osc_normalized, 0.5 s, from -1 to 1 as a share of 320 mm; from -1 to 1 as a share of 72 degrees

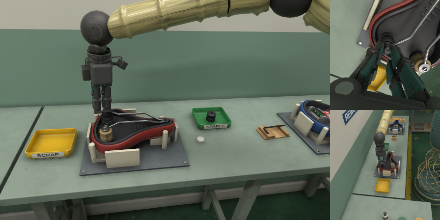R 699 379 123, -2 7 -100, -100 -9 1, 17. Camera 87 383 511, 78 -27 -56, -30 -95 5

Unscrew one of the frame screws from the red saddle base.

[-0.030, -0.017, 0.000, 0.007, -0.006, 0.661, 1.00]
